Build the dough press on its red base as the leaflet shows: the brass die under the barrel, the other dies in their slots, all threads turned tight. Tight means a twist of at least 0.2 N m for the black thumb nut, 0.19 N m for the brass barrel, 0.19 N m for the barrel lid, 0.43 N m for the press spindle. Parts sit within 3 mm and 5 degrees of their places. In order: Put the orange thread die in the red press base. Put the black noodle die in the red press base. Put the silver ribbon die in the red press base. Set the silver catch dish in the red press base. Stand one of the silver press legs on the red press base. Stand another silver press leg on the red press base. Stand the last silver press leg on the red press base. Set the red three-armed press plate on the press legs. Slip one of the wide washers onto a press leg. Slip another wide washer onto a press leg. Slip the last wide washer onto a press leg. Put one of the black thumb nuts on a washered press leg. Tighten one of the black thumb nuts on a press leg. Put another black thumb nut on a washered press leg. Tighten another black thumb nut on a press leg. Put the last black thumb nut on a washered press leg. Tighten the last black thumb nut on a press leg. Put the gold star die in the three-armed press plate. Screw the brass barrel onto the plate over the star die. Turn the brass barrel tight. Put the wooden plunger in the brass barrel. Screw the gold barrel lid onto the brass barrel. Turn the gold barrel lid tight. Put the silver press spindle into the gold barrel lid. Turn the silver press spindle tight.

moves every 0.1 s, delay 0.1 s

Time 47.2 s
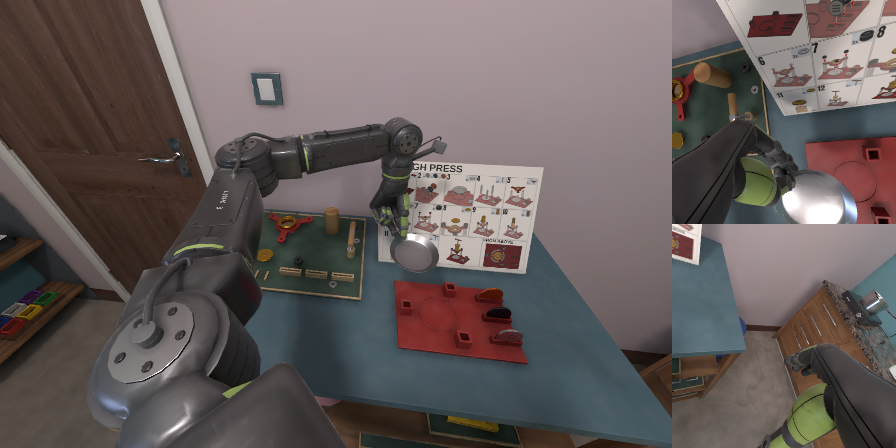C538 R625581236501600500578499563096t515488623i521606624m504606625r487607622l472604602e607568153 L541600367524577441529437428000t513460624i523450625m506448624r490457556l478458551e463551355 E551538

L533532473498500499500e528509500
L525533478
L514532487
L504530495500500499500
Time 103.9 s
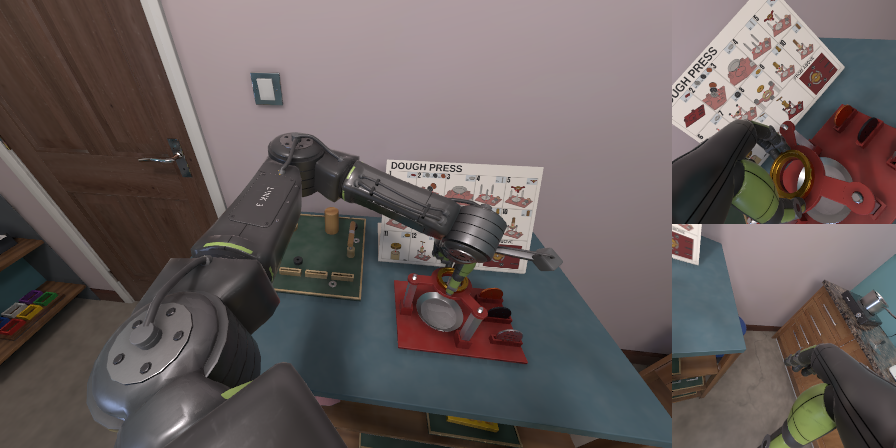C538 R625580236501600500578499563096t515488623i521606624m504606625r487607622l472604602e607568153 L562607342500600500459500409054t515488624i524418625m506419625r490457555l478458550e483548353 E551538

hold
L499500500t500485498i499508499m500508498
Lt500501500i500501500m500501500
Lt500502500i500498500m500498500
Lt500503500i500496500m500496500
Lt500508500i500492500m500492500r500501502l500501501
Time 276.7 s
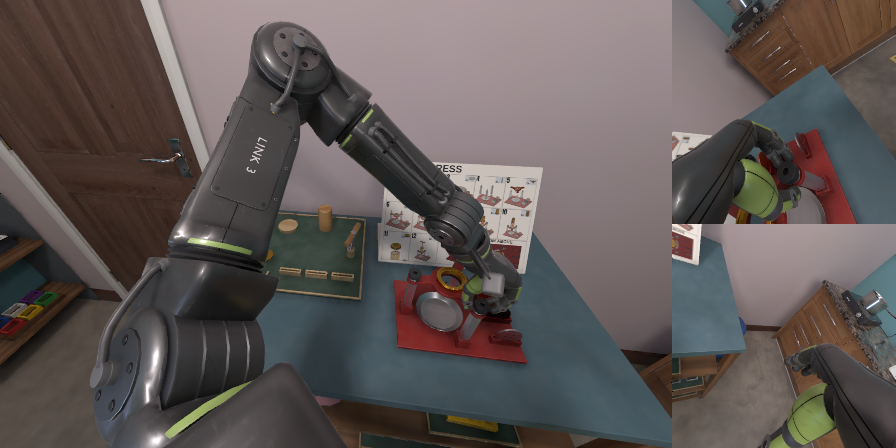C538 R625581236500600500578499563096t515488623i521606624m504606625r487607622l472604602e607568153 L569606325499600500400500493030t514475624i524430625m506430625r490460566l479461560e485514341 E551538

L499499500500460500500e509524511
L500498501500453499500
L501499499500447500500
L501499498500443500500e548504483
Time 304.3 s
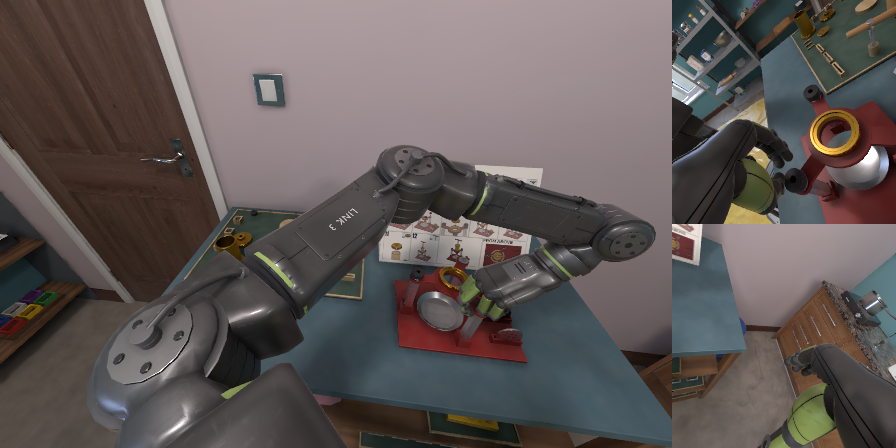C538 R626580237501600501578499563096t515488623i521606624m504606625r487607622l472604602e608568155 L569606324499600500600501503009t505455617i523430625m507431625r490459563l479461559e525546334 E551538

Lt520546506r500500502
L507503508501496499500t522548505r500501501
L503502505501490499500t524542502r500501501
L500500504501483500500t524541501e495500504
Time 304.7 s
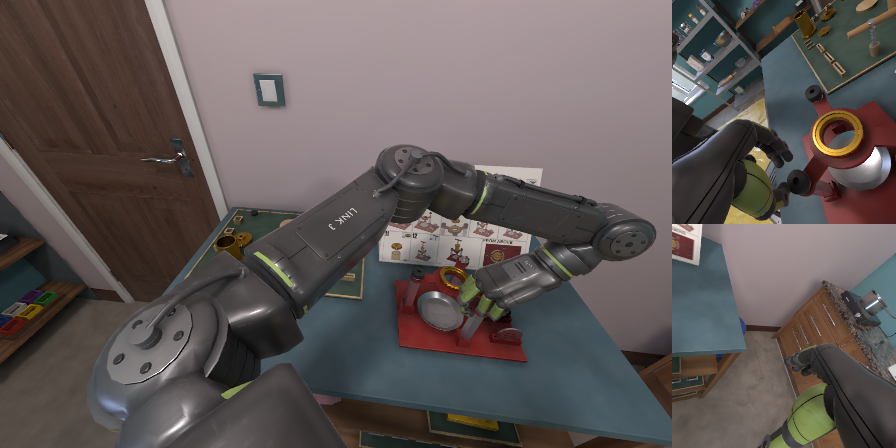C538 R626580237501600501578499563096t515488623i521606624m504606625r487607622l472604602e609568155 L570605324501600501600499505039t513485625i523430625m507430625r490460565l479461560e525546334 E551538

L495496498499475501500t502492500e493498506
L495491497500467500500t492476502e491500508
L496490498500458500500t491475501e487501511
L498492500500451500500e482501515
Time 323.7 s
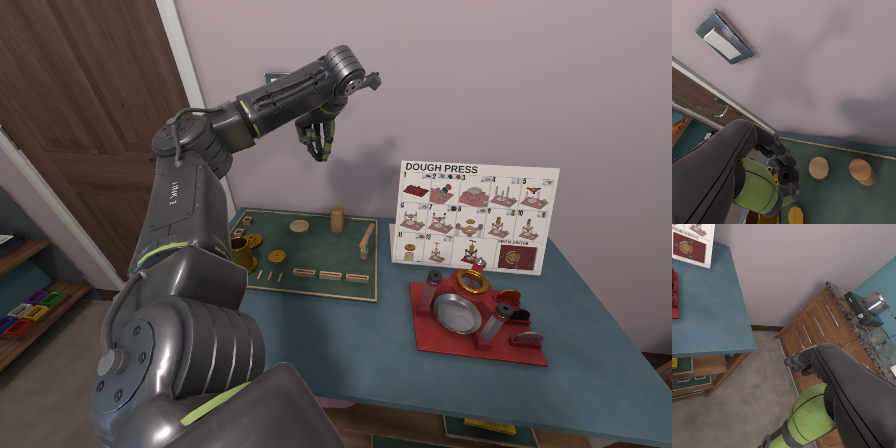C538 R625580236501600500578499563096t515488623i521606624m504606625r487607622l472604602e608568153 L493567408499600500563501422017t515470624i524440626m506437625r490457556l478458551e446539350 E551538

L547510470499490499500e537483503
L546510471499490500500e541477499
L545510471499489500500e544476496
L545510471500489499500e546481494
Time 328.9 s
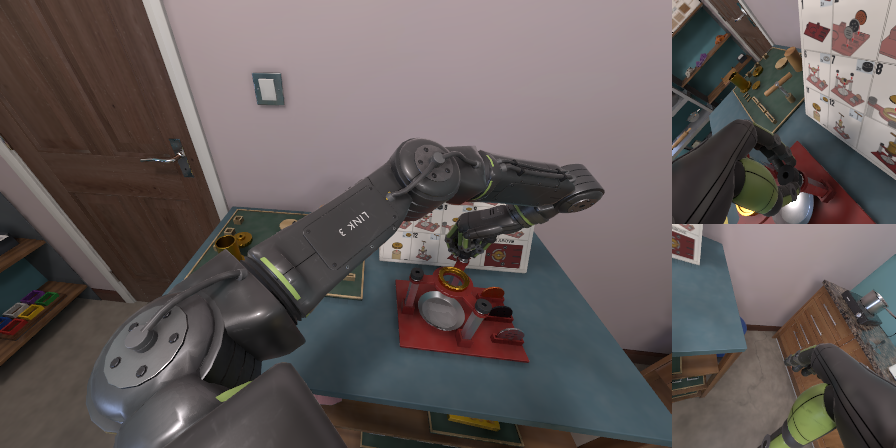C538 R625580236500600500578499563096t515488623i521606624m504606625r487607622l472604602e607568153 L575603359500600500590500457017t515470624i525440626m506436625r490457556l478458551e526543329 E551538

L500501500500549500500t501482495m500509497
L500501499500554500500t501481494i498509497m500510496
L499502499500555500500i498510497e463481520
L499502498499555500500e458491523
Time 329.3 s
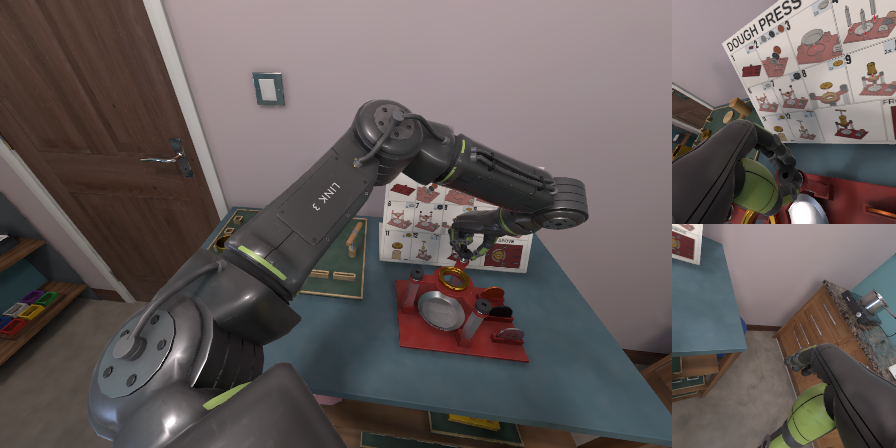C538 R625580236500600500578499563096t515488623i521606624m504606625r487607622l472604602e607568153 L576603359500600500539500408017t515470625i524440626m507436625r490457556l478458551e514533337 E551538

L499502497499555500500
L499501498500555500500
L498499498500555499500
L498499498500552499500
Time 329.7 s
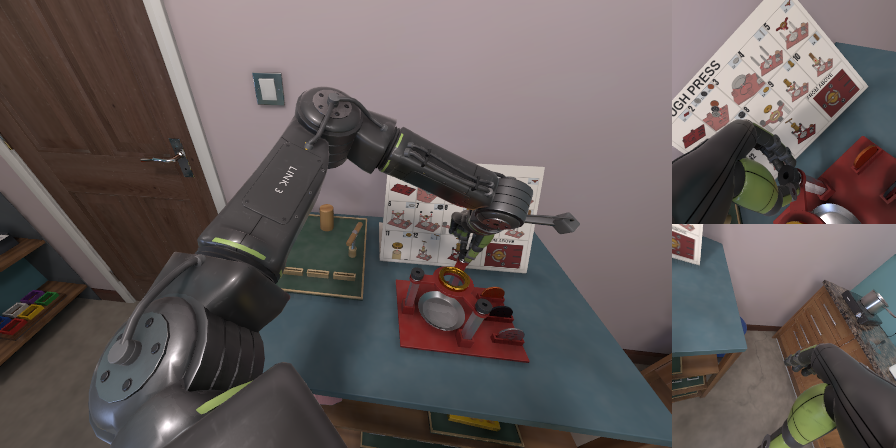C538 R625580236500600500578499563096t515488623i521606624m504606625r487607622l472604602e607568153 L576604358499600500459500409017t515470625i524440626m507437625r490457556l478458551e496531346 E551538

L497499498500548499500e465509511
L497499498500543499500
L498499499500538499500
L498499499500535500500
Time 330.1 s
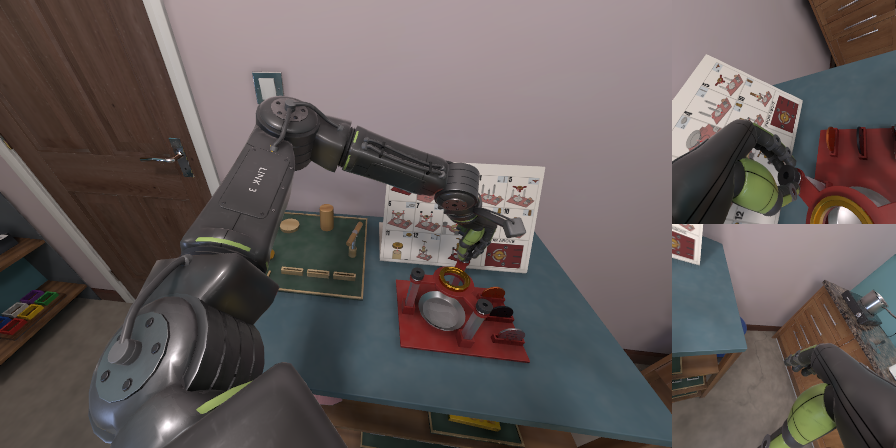C538 R625580236500600500578499563096t515488623i521606624m504606625r487607622l472604602e607568153 L576604357500600500410500456017t515470625i524440626m507437625r490457556l478458551e481534351 E551538

L498499499500534499500
L498499499500533499500t501482495i499508497m499509497e495528506
L498499499500534500500t501485496i499507498m499507498e501535505
L498499499500536500500t501486496i499506498e509537503
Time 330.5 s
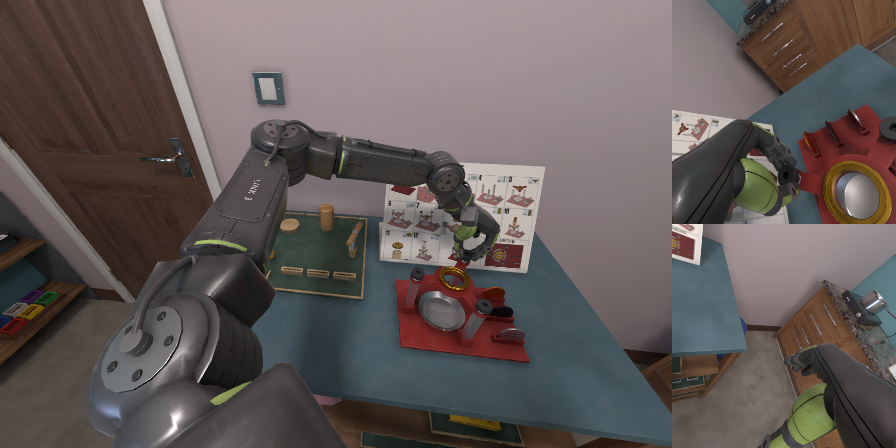C538 R625580236501600500578499563096t515488623i521606624m504606625r487607622l472604602e607568153 L575604357500600500400500505017t515470625i524440626m506436625r490457556l478458551e477543354 E551538

L497500500500540500500
L497500500500545500500t501485495m500508497
L497500500501550500500t501483495i498508497m500509497
L497500499501553500500t501482494i498509497
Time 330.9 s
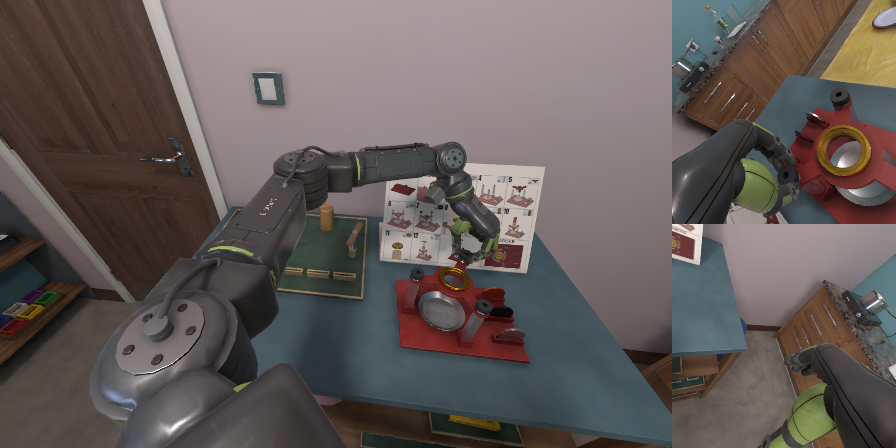C538 R625580236501600500578499563096t515488623i521606624m504606625r487607622l472604602e607568153 L575604357500600500423500564017t515470624i525439626m506436625r490457556l478458551e485555353 E551538

L497500499500547500500t501481494m500510496
L498500500500538501500
L498500499501523501500
hold
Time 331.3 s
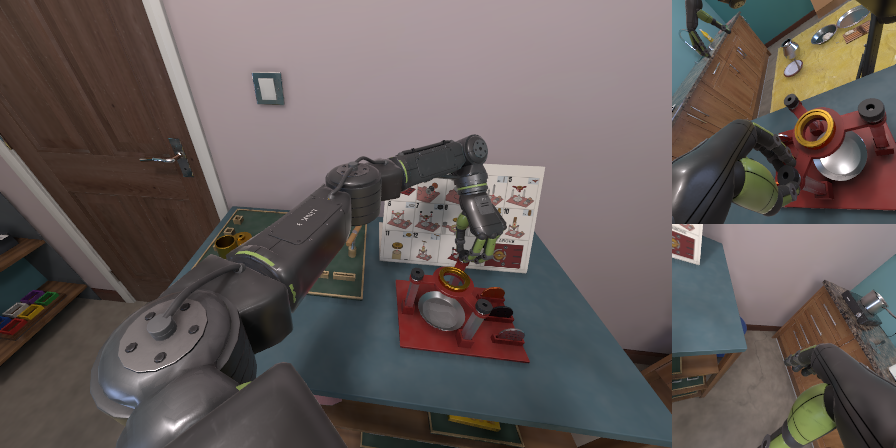C538 R625580236501600500578500563096t515488623i521606624m504606625r487607622l472604602e607568152 L574604357501600499476502597016t515470625i524440626m506437625r490457556l478458551e507557345 E551538

L497499499501502501500
hold
hold
Lt501483495i499507498m500507497
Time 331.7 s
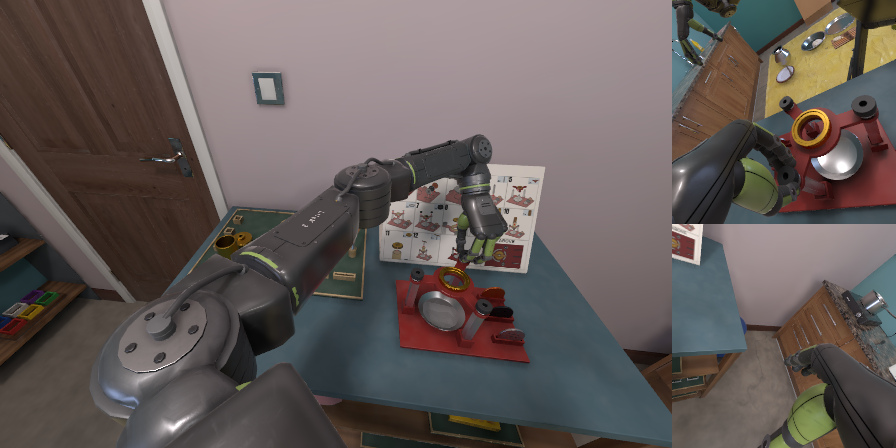C538 R625580236501600500578499563096t515488623i521606624m504606625r487607622l472604602e607568152 L574604357501600499480501598016t515471625i524441626m506437625r490457556l478458551e511557343 E551538

Lt500493498i499503499m500503499
Lt500501500i500499500m500499500
L498500500501498500500t500502500i500497500m500497500
L498500501501488500500t500504500i500495500m500495500
L499501501501477500500t500505500i500491500m500493500r500500503l500501501e468501516
L498501502501463500500t500504500m500496500r500501504l501502505
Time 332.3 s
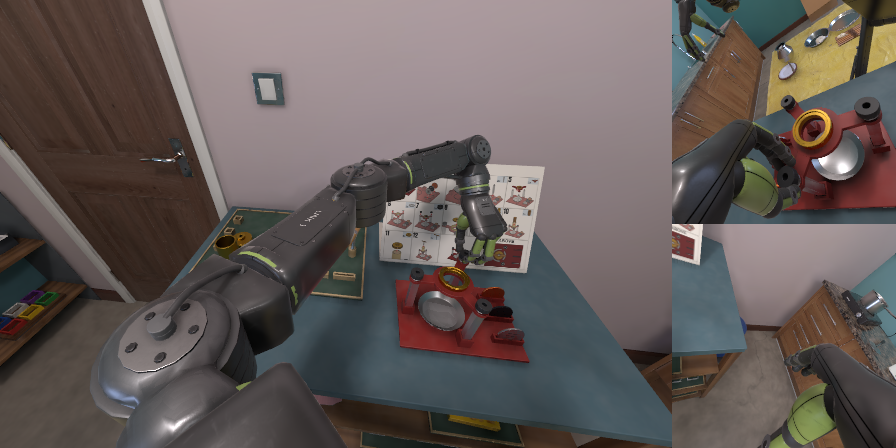C538 R625580236500600500578499563096t515488623i521606624m504606625r487607622l472604602e607568153 L574604357500600499473501596023t515474625i524438626m506434625r490457556l478458551e507558345 E551538

L498501503500452500500t500501500r501503505l500501504e445498521
L498499502500449499500t500499500r500502505l500501503
L499498500500449499500r500500504l500500502e453487509
Re500499500 L499497499500454498500r500499503
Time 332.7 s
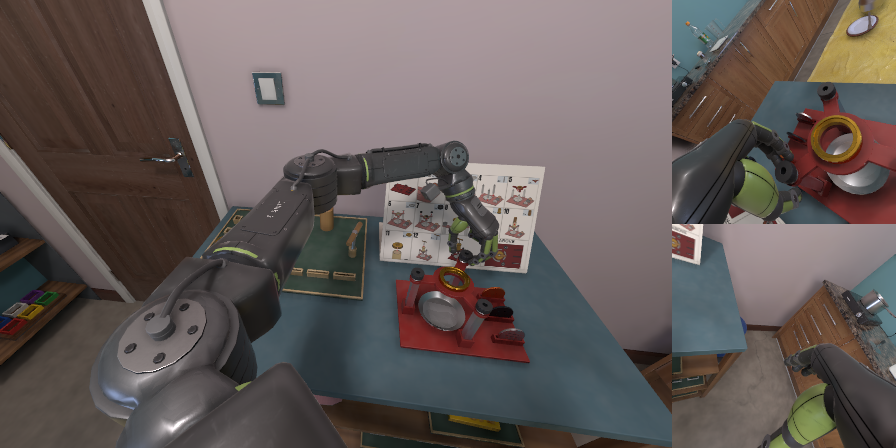C538 R625580236501600500578499563096t515488623i521606624m504606625r487607622l472604602e607568152 L574605358499600500420499560031t515477625i524431626m506430625r490460562l478460555e486556353 E551538

L499498498500460499500r500500502l501500502
L500497499500463499500r500500502
L499500499500464499500l500500502
L499498499500465499500r500500501
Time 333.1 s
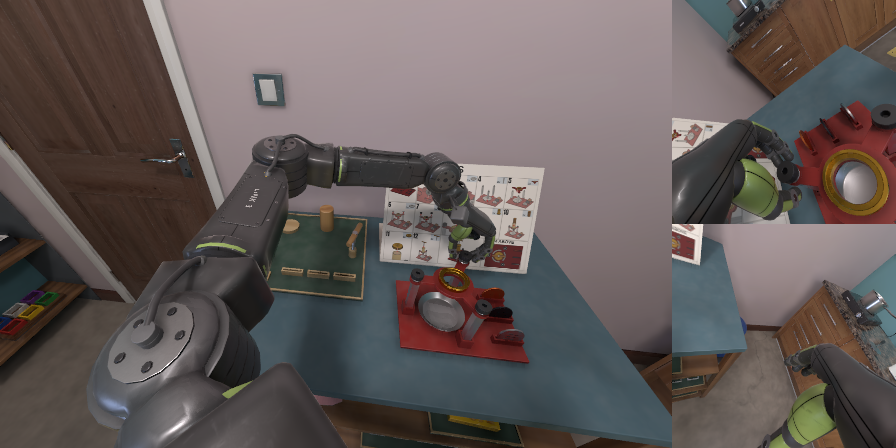C538 R625581236500600500578500563096t515488623i521606624m504606625r487607622l472604602e607568153 L574605358500600500400500500031t515476625i524430626m506430625r490459565l479460558e476549355 E551538

L499498499500464500500l500500501e507485497
L500499499500462500500
L500499499500459500500e522489495
L500499499500455500500
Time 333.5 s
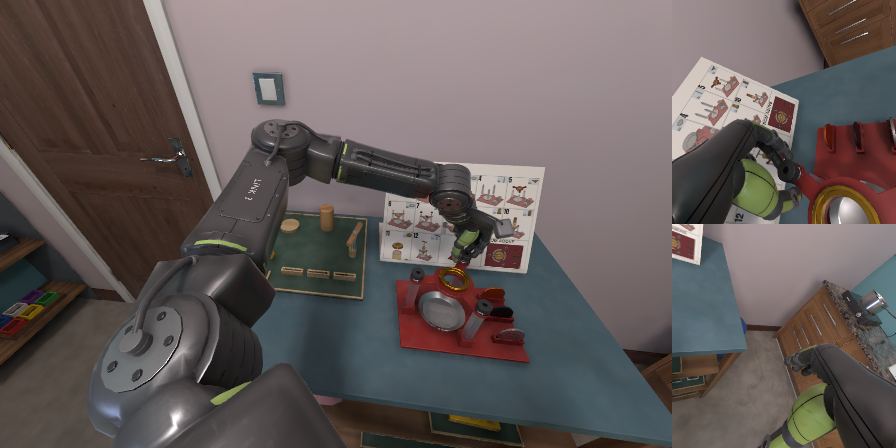C538 R625580236501600500578499563096t515488623i521606624m504606625r487607622l472604602e607568153 L574605358500600500415500448031t515476625i524430626m506430625r490459566l478460559e478543353 E551538

L500498499500450500500e539492490
L500499499500448500500
L500499500500447500500e548498483
L500500499499446501500
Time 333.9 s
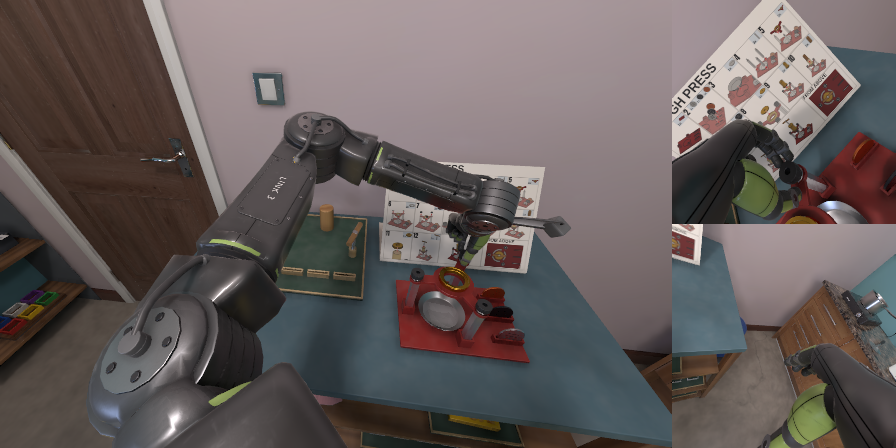C538 R625580236501600500578499563096t515488623i521606624m504606625r487607622l472604602e607568153 L575605358501600500471500404031t515476625i524430626m506430625r490459566l478460559e493539350 E551538

L499499499499447501500
L499500499499447500500e542511478
L499501499500447500500e542506473
L499500499500452501500
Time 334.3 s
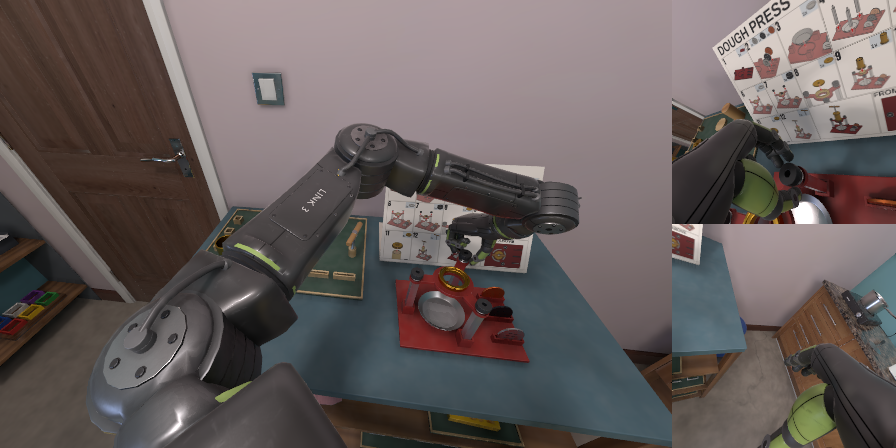C538 R625580236501600500578499563096t515488623i521606624m504606625r487607622l472604602e607568153 L575605358501600500549499413031t515476625i524430626m506430625r490459566l478460559e512542341 E551538

L499498500500460500500
L498500500499474500500
L497500500499489500500
hold
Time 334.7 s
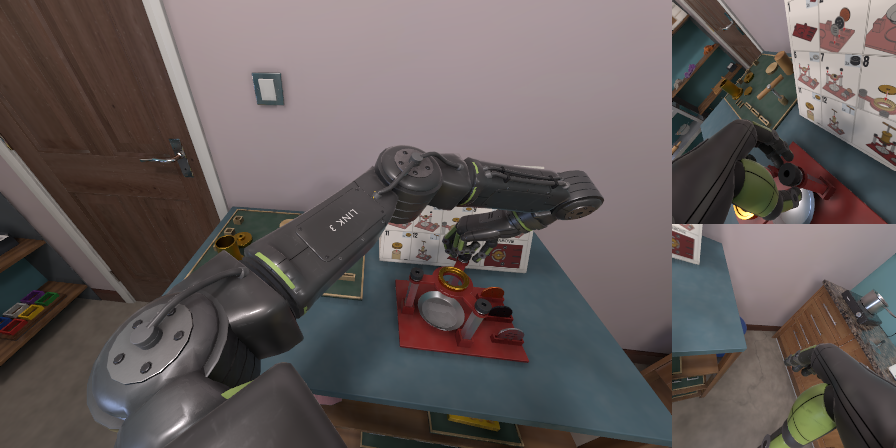C538 R625581236500600500578500563096t515488623i521606624m504606625r487607622l472604602e607568153 L575605358500600500590500456031t515476625i524430626m506430625r490459566l478460559e523547333 E551538

hold
hold
L499499500t500494500i500506500m500505500
hold
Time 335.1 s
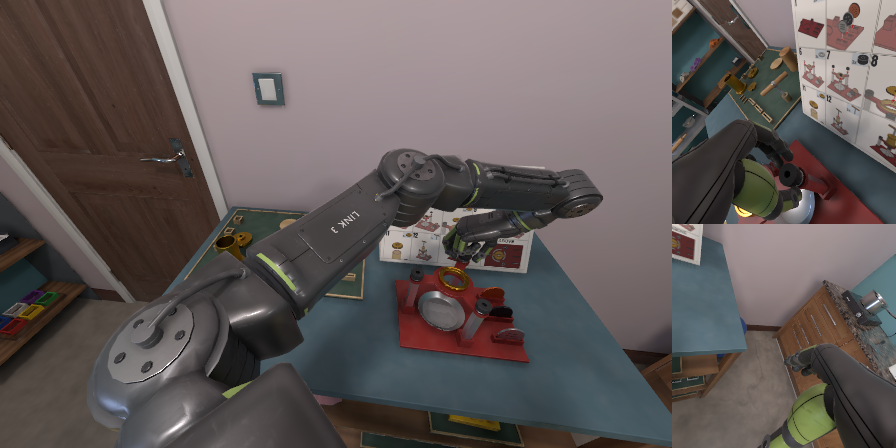C538 R625580236501600500578499563096t515488623i521606624m504606625r487607622l472604602e607568153 L575605358500600500591499458031t515476625i524430626m506430625r490459566l478460559e524547332 E551538

Lt500494499i500507499m500505500
Lt500499499i500505499m500505500
Lt500498499i499502499m501500500
L498499500500502500500t501491498i499504499m500502499r500500499
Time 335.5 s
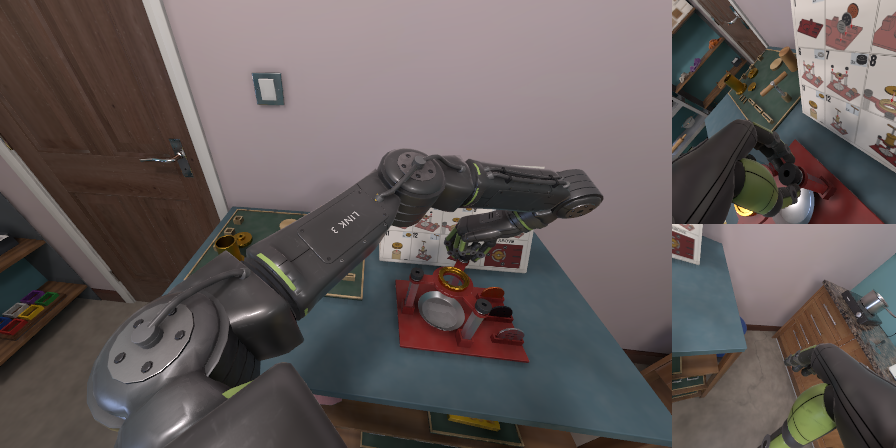C538 R625580236500600500578499563096t515488623i521606624m504606625r487607622l472604602e607568153 L575605358500600500590500457021t515473625i525436626m506436625r490459566l478460559e524547332 E551538

L498499500500512500500t502484496i498506498m500504498r500500497l501500498e495493504
L498498500501525500500t502481494i498509497m500506497
L498498500501540500500t501485496i499508498m500505498r500500497l501499497
L498498500500552500500t500489497i499507498m500504498r500500497e465482522
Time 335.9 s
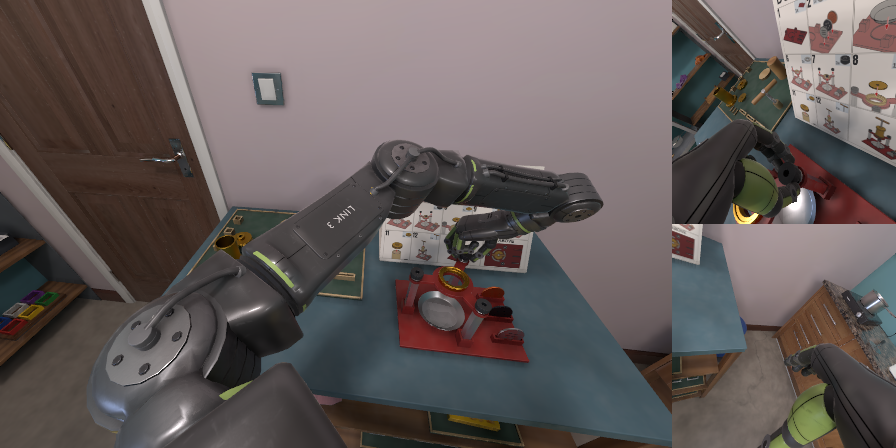C538 R625580236500600500578500563096t515488623i521606624m504606625r487607622l472604602e606568153 L575605358500600500581500441019t516470624i524436625m506437625r490459564l479460558e520544335 E551538

L497498500499557500500t500488497i499508498l500500498
L497498500499558500500t500486496m500505498r500500497l500500498e456486522
L498498499500558499500t500484496i499509498m500506498l500500498
L498498499500557499500t500484495i498510497r500499497l500499498e452498519
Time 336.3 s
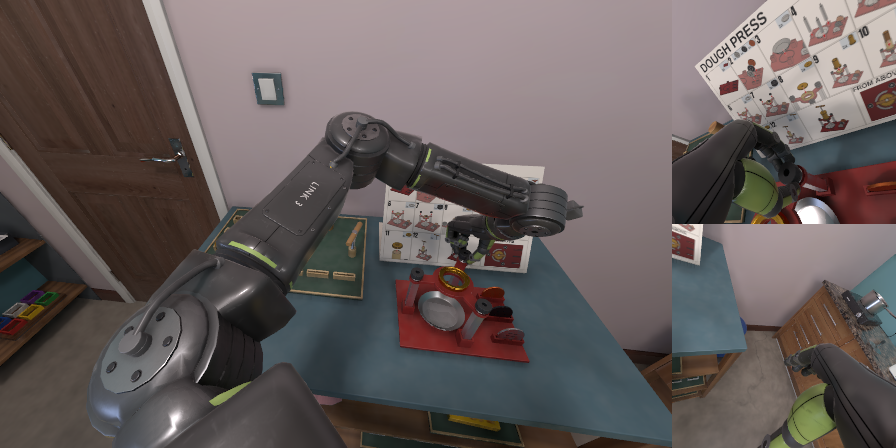C538 R625580236500600500578499563096t515488623i521606624m504606625r487607622l472604602e607568153 L574605358500600500510500401019t516470624i524436625m506437624r490459561l479460555e503537345 E551538

L498498499500556500500r500499497l500499498
L498499499500555500500l500499498e457505512
L498499499499548499500e467503507
L498498499499540499500m500508497r499499499l500499499
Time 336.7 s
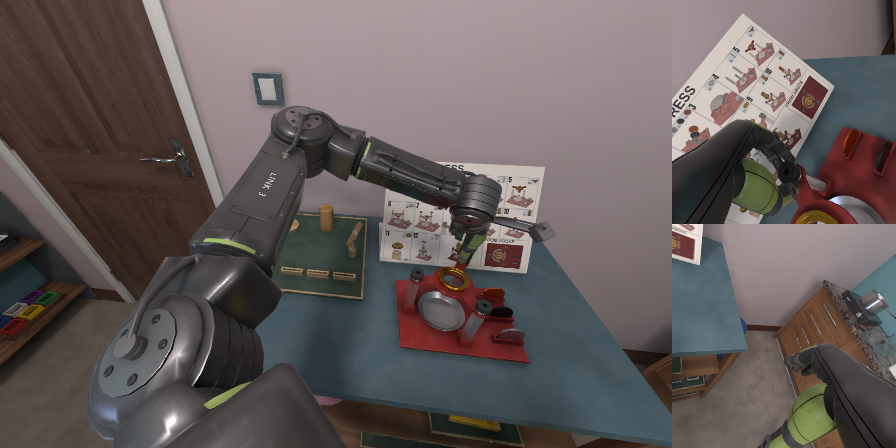C538 R625580236500600500578500563096t515488623i521606624m504606625r487607622l472604602e607568152 L574605357499600501432500427018t516469624i524435626m506436625r490459557l478459552e484537351 E551538

L498498499500536499500
L498499500500535500500
L499499500499534500500
L499499499499533500500e501525504
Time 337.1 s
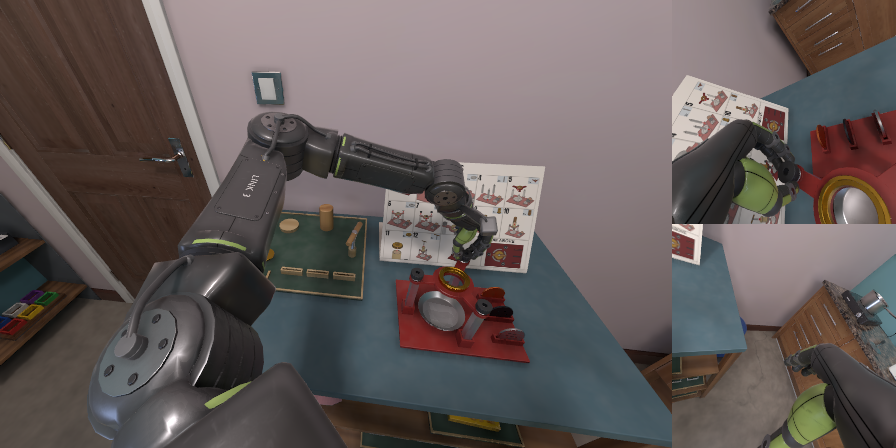C538 R625580236500600500578499563096t515488623i521606624m504606625r487607622l472604602e607568152 L574605357500600501403500477018t515469624i524435626m506436625r490458556l478458551e476541353 E551538

L498499499499534500500e507536504
L498499500499538501500e516541502
L498499500499541501500
L498500499499545501500
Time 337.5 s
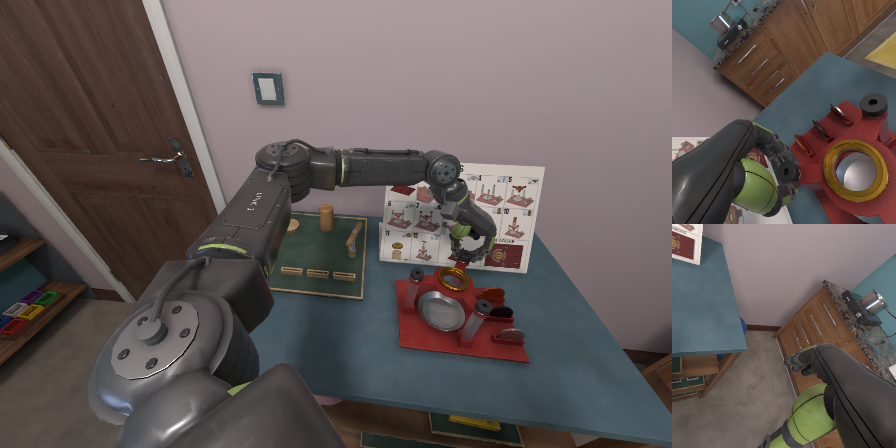C538 R625580236501600500578499563096t515488623i521606624m504606625r487607622l472604602e607568152 L575605358500600501405500530018t515469624i524435626m506436625r490458556l478458551e478554354 E551538

L498500499499549501500
L498500499499549501500
L498500499500543500500
L497499499500532500500t501491498i499509498m500506498r500499499
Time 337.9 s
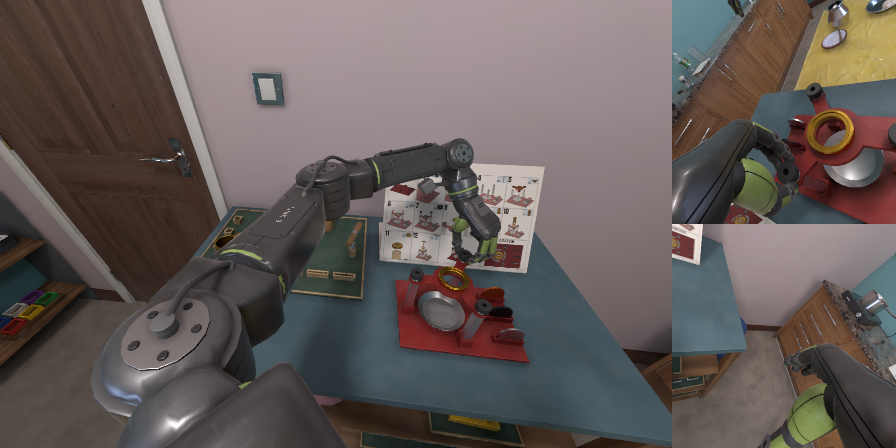C538 R625580236501600500578499563096t515488623i521606624m504606625r487607622l472604602e607568152 L575605358500600500447500585018t514469624i524436626m506436625r490458556l478458551e497559350 E551538

L497499499500516501500t502489497m500506497
Lt502489497i499507498
Lt503486496
Lt504485496i498508498m499507498
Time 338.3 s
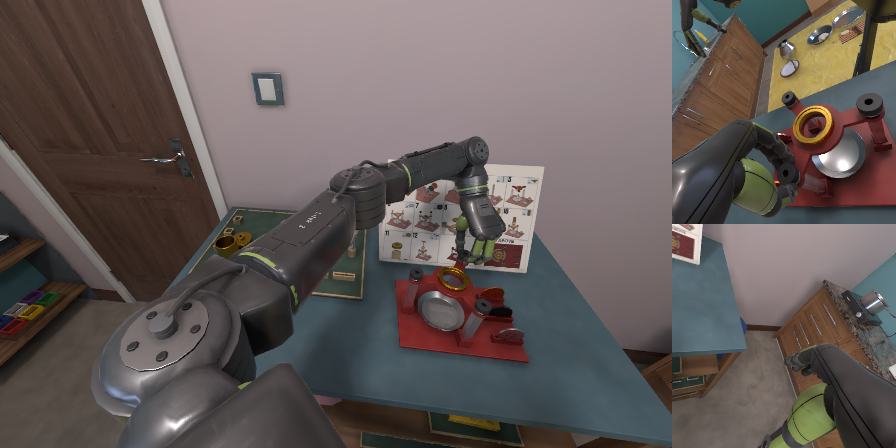C538 R625581236500600500578499563096t515488623i521606624m504606625r487607622l472604602e606568153 L575605358500600500474500597018t513470624i524437626m506437624r490457556l478458551e509559344 E551538

Lt503491498i499505499m500504499
L497499499500500500500t500499500i500501500m500501500
Lt500502500i500499500m501498500
Lt500504500i500496500m500496500
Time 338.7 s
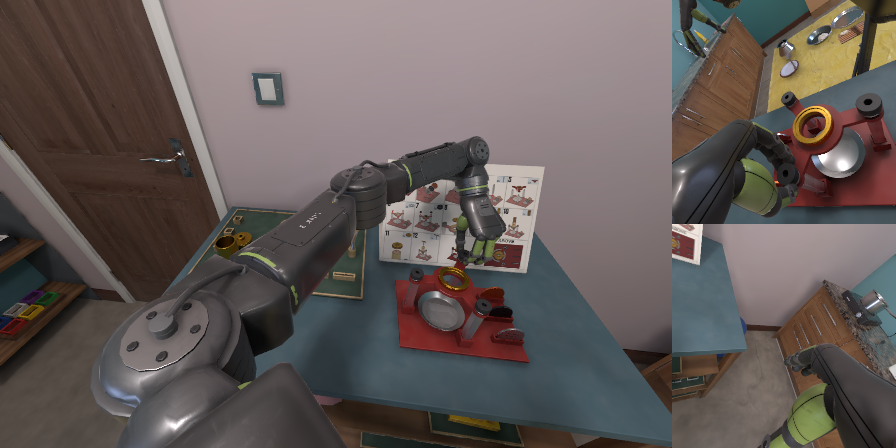C538 R625580236500600500578499563096t515488623i521606624m504606625r487607622l472604602e606568152 L575605358500600500475500597020t512472624i524437626m506436625r490457556l478458551e509559344 E551538

L497499500500495500500t501504500i500495500m500496500
L498499500501485500500
L499499500500473500500i500497500m500499500r500502502l500501502e465501517
L498499500500461499500t501501500r500501504
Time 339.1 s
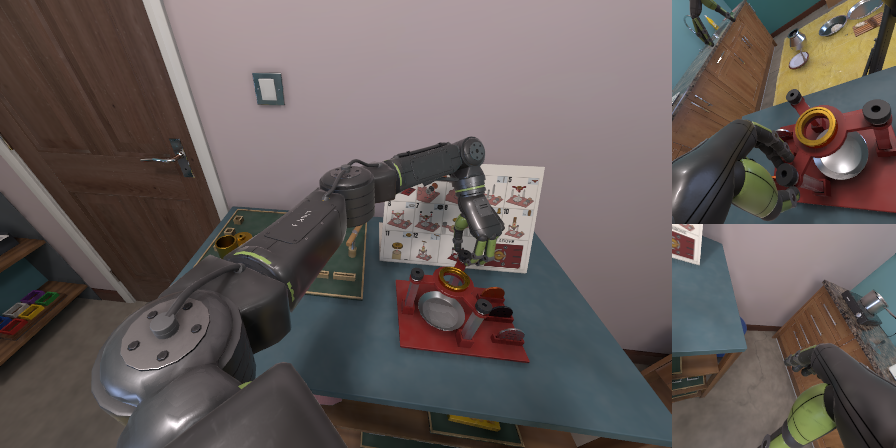C538 R625580236500600500578499563096t515488623i521606624m504606625r487607622l472604602e607568153 L574605358500600501460499592029t513475624i524432626m506432625r490457556l478458551e505559347 E551538

L498499500500453499500t502500500r501503505l501502505
L498497499500451499500m500499500r500501506l501501503
L499498499499453499500l501502504e461487508
L500498499499457498500r500499503
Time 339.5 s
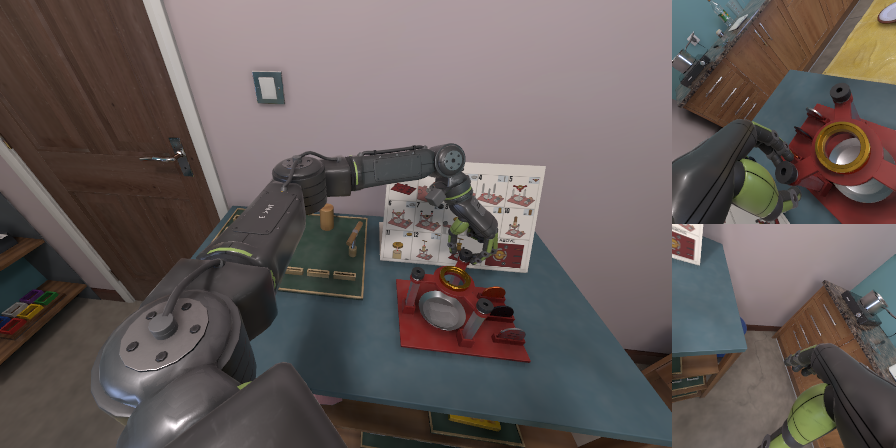C538 R625580236501600500578499563096t515488623i521606624m504606625r487607622l472604602e607568153 L574605358499600501411499546030t515476624i524430626m506430625r490460562l478460556e484558354 E551538

L500498499500461499500r500500502l500501502
L499499498500463499500r500500502l500500502
L499498498500464499500e496482499
L499499499500464500500
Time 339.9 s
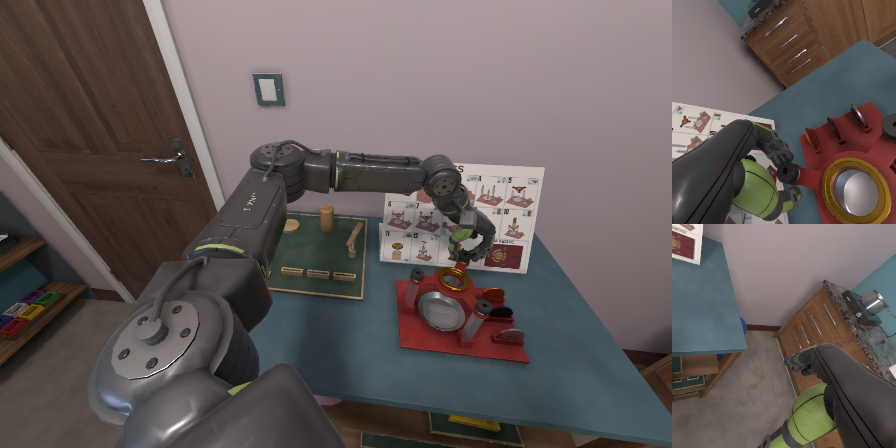C538 R625581236500600500578500563096t515488623i521606624m504606625r487607622l472604602e607568152 L574605358500600500401500488030t515476624i524430626m506430625r490460565l478461559e475553355 E551538

L500498499500462500500e510487498
L500499499499459500500
L500499499500455500500e528492495
L500500499500451500500
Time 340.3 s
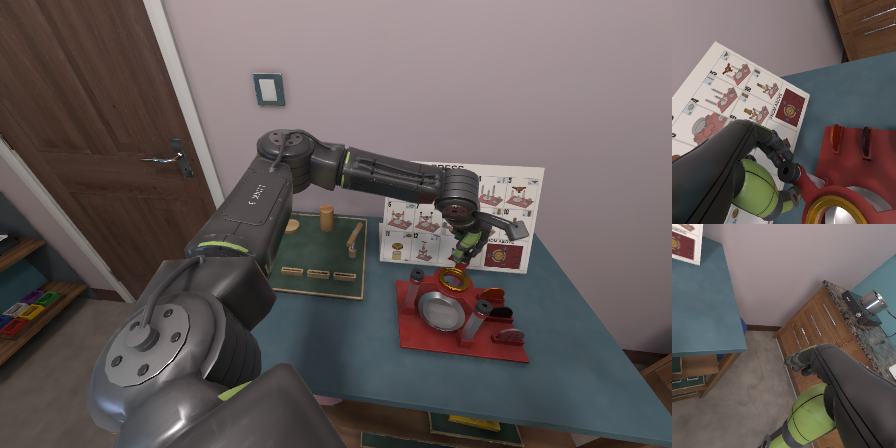C538 R625581236501600500578499563096t515488623i521606624m504606625r487607622l472604602e607568153 L574606358500600499425499434030t515476624i524430626m506430625r490460566l478461559e479547354 E551538

L500498499500449500500e542494489
L500499499500447500500
L500499500500446501500
L499500499499446501500e546505480
